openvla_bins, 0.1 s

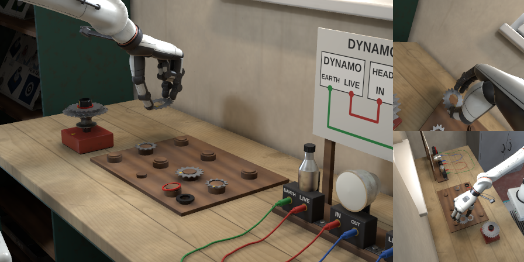R -96 -89 1688, 13 90 42, 65 -40 65, 52, tips 22 29 177, 33 101 178, 8 103 178, -14 60 80, -31 59 73. Camera 581, -1 -95 -31

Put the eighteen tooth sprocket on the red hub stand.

121 125 127 131 136 130 70 128 128 128 128 128 128 128 128 128 128 128 128 128 128 128
